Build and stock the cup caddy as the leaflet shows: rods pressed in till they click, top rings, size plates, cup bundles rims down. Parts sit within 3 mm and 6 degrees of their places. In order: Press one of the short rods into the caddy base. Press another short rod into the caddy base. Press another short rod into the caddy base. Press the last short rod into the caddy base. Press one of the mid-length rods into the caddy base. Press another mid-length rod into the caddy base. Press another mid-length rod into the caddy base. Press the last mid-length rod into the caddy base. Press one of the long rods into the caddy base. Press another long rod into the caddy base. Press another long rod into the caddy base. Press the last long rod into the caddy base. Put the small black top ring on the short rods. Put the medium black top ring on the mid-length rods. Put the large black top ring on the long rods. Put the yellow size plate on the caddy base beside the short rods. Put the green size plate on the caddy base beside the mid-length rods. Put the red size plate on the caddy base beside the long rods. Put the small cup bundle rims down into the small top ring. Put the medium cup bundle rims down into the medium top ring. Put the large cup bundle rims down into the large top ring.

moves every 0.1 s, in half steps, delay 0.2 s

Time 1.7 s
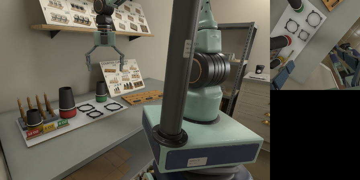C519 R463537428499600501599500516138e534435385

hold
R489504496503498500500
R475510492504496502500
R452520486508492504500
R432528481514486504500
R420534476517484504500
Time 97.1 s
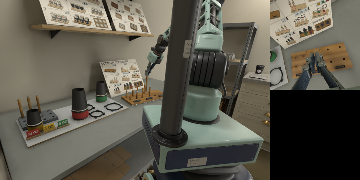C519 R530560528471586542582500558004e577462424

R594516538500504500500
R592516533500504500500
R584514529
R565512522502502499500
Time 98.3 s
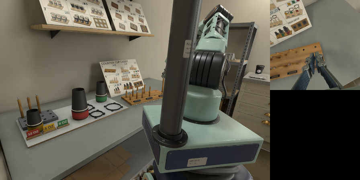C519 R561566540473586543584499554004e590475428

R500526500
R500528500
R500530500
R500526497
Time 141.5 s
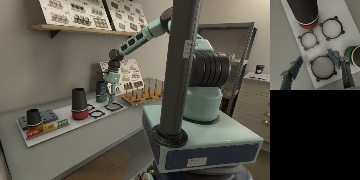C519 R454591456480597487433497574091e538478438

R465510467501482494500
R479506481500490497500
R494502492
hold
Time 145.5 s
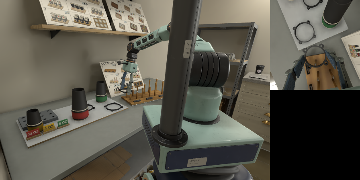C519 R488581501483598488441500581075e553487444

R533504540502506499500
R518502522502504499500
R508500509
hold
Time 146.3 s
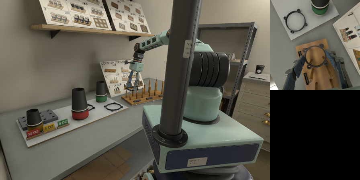C519 R496582511483598489445500584075e553492445

R499522498
R500518500
R500518500
R500516500
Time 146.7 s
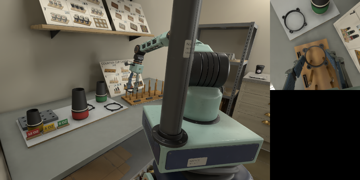C519 R496586511482598489445499584075e553495446

R500510500
hold
hold
R500506500500500500516
hold
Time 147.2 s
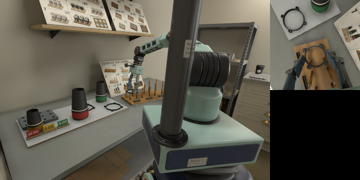C519 R496587511482598489445499584075e553496446

hold
hold
R493492495
R481480487500498500500
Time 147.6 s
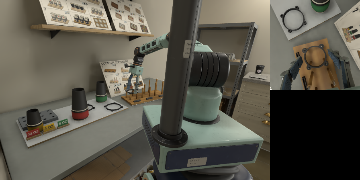C519 R496588511482598489445499584091e553496446

R466468471502494499500
R452460454503494497500
R443462438502494496500
R440468425500492497500e489452481
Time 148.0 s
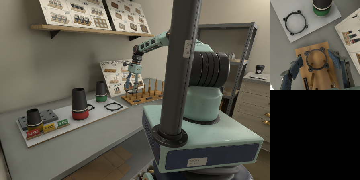C519 R491583506483598489443499582091e551489444

R439476421500490497517e489458481
R439482421503492497500
R435490422502492499500
R429496424500492497500
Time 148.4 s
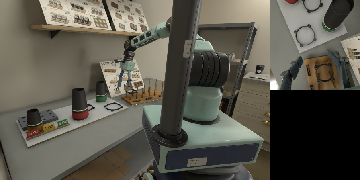C519 R478577490486599490438499579097e548478440

R424502433500492497500
R417510441502492496500
R413522452502492496500
R410532463500492497500
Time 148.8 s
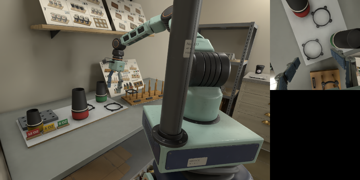C519 R462576474489599491434499575108e537475437

R410538476502492499500
R408544486503492497500
R411548493503492497500
R413550499504492499500
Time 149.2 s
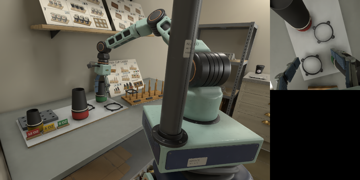C519 R442583467492599492429500571108e519485436

R432542502503494500500
R451530504503496500500
R473516505
R488506502
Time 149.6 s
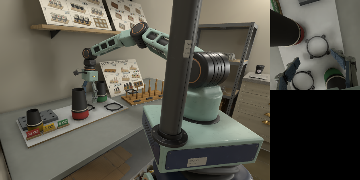C519 R426593466494600492426501567108e503499432

hold
hold
R499514498
R497528497500498500500
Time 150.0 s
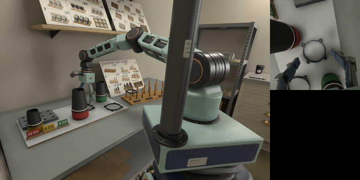C519 R423595467494600493425500567108e502500432

R498532494e498522504
R498528494
R496526495
R495522494
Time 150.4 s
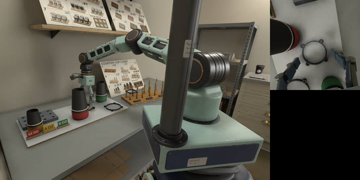C519 R423600466494600493425500566108e501504432

R497514497
R500504500
hold
R500500500502500499472
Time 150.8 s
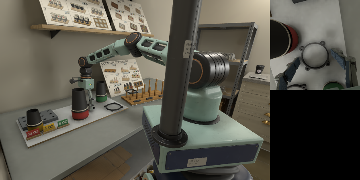C519 R422604465494600493425500566108e500506432

hold
hold
hold
hold
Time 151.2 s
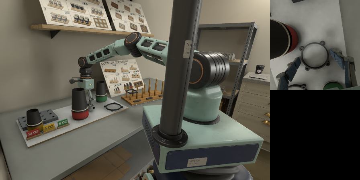C519 R422604465495600494425500566094e500506432

hold
R500496500
R500480500
R506462501
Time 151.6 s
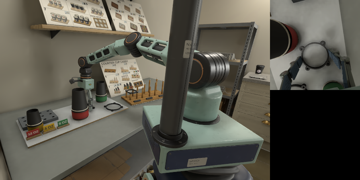C519 R422604465495600494425500566093e500505432

R528448503498502501500
R553442508498506501500
R577446514500506500500
R589454517499506498500
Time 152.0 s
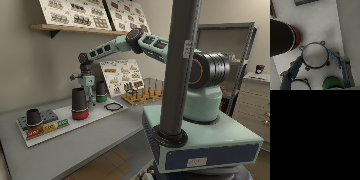C519 R426595466494600494426499567093e507495434

R595462517497506500500
R596466519497506500500e581452510
R596468524499506498500e579460507
R595470527499506498500
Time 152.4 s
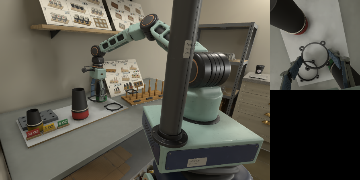C519 R445585469493600495429499570093e525481436

R597472532499506498500
R593474534499506498500
R591476541499508498500
R590478545499508498500
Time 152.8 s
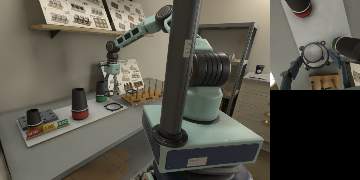C519 R466579476493600495432499574093e541473436

R586480551499506498500
R581482557499506498500
R579484564500506500500
R578488568502506499500e537520511
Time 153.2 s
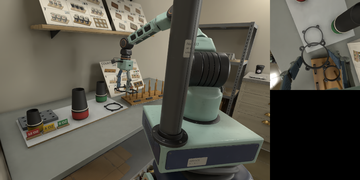C519 R486574486493600495436500577093e552472436

R574492574502506499500
R568496576500506500500
R565502581500506500500
R561506582502508499500
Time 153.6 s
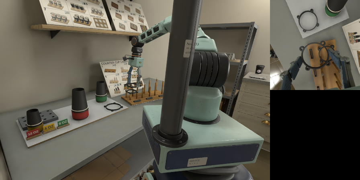C519 R502572502493600495440500580093e558478439

R555512579502506499500
R549516574502506499500
R535516557
R521512537
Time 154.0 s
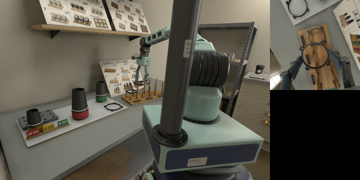C519 R515573519492600494444500583093e556491445

R510504518503502497500
hold
hold
R500500500
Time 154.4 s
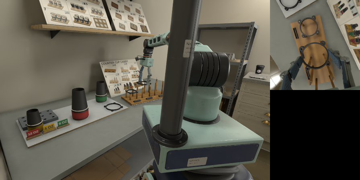C519 R519575526493600495446500584093e552496447

R500502500
R500510500498498501500
R500518500
R500522500
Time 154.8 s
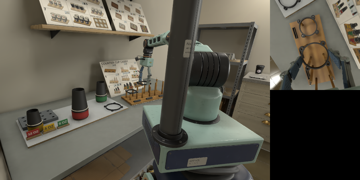C519 R519576526493600495445500584093e552497447

R502520499
R502518499
R501518502
hold
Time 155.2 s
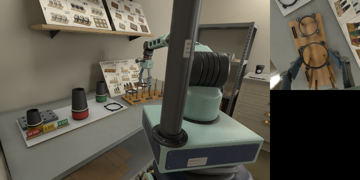C519 R520580526493600495445500583093e553499447

R500504500
hold
hold
R500504500500498500516
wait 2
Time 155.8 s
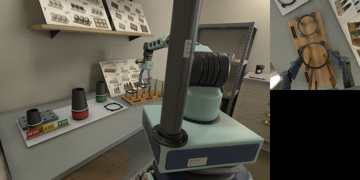C519 R520581526493600495445500583094e553500447

R500500500
hold
hold
R495496497500504500500
R484492487501512502500
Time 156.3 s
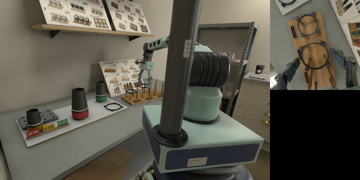C519 R520582526493600495444500583109e553500447

R468488477500520503500
R452484467500528503500
R441484461500534503500
R439486457500536503500
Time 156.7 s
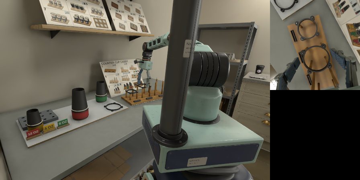C519 R515580523491600496454499589109e554493445

R437490456499536506510e500458484
R437494456499536506500e496462485
R438498453500538503500e489462483
R439504452500538503500e483464483
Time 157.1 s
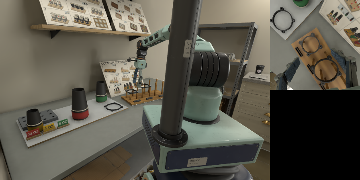C519 R501577513488599499480498598112e554482442

R442510449500536503500
R449512448500536503500
R450516446499536506500
R453522443499536506500
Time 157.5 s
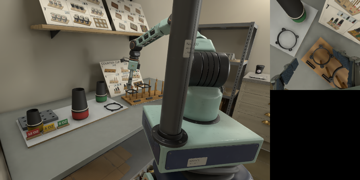C519 R488579503486599504508498600119e549474437

R457526442500536503500
R461528444500536503500
R463530443500538503500
R465534443500538503500
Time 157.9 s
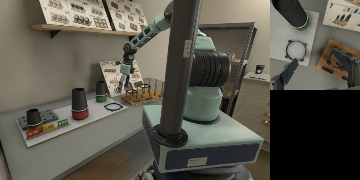C519 R478584490484598508535498594119e542468433

R465534443500536503500
R468534446500534503500
R474530454500528503500
R482520468501520502500
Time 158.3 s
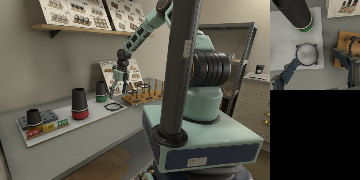C519 R471591478485598512560499580119e531464427

R492510484501512502500
R496504493
hold
hold
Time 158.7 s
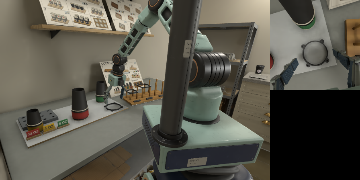C519 R467595472485598515570500571119e525463424

R497516503
R497530505499498498500
R497534505
R495528504
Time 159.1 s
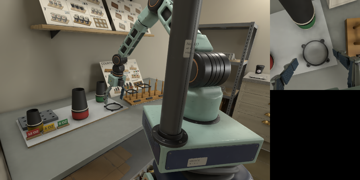C519 R467597472485598515570500572119e524465426

R495524504
R495522504
R498512504
hold
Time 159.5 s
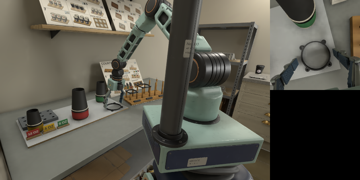C519 R466603473485598514569500572119e522469428

hold
R500500500500500500472
hold
hold
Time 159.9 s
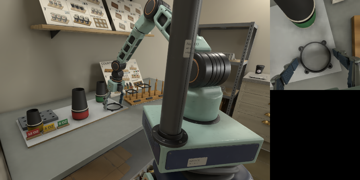C519 R466604473485598514569500572119e522469428

hold
hold
hold
R500490500
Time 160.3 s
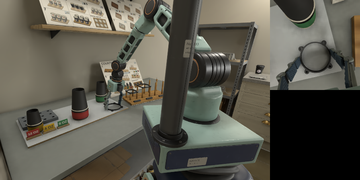C519 R466604473485598514569500572103e522469428

R500472500
R510452509
R529438525500502500500
R549436543498506501500
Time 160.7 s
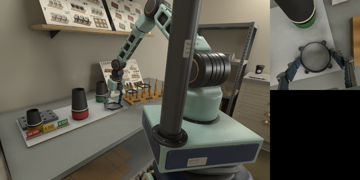C519 R466600473485598514569500572103e524466427

R560442554498506501500
R568452560500506500500
R570458562500506500500e558494507
R571458563500506500500e558498507
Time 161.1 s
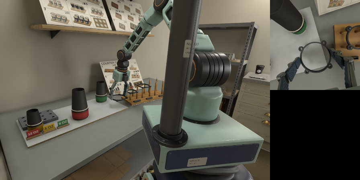C519 R477587483485598515572500570103e536461426

R574462564500506500500
R571464563500506500500
R572466565500506500500
R575468565500506500500
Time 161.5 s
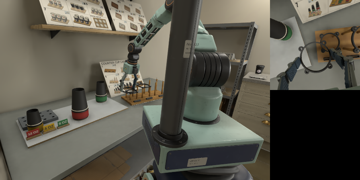C519 R493578497486598515575500566103e548461428

R575472565503506500500
R576474567503506500500
R576474567502506499500
R576478567500506500500
